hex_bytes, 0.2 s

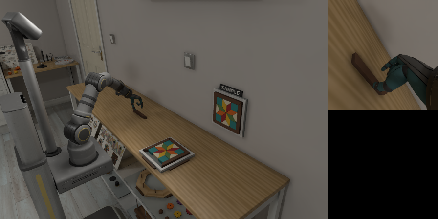R -213 713 1491, 15 98 -16, 82 -3 58, 24, tips 12 14 104, 13 65 105, 5 36 62. Base. Camera 764, -2 44 90, 100 5 0

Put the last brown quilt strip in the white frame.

8027FB801800800800B2A800800800800800800800800800800800800
